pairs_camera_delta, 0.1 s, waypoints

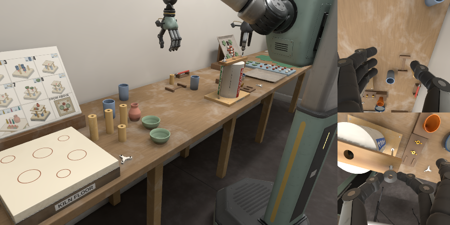R 444 -387 1414, -5 90 43, 34 -39 85, 22, tips 0 -27 145, 23 82 142, 0 12 146, -23 91 138. L -5 -346 1251, -5 90 43, -73 -32 60, 64, tips 0 42 146, 23 -39 147, 0 -40 147, -23 -39 147. Base. Camera 536, 5 -90 -44

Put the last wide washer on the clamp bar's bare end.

R: position x=-1 y=+8 z=+4 rotation rx=+0.0 ry=-0.1 rz=+0.1 grip=-14 thumb thumb_x=+0 thumb_y=+6 thumb_z=-1 index index_x=+0 index_y=+0 index_z=+0 middle middle_x=+0 middle_y=-7 middle_z=-2 ring ring_x=+0 ring_y=+0 ring_z=+0 | L: position x=+0 y=-1 z=+0 rotation rx=+0.0 ry=+0.0 rz=+0.1 grip=+1 thumb thumb_x=+0 thumb_y=+0 thumb_z=+0 index index_x=+0 index_y=-1 index_z=+0 middle middle_x=+0 middle_y=+0 middle_z=+0 ring ring_x=+0 ring_y=+0 ring_z=+0 | base forward=+0 left=+0 turn_left=+0.0
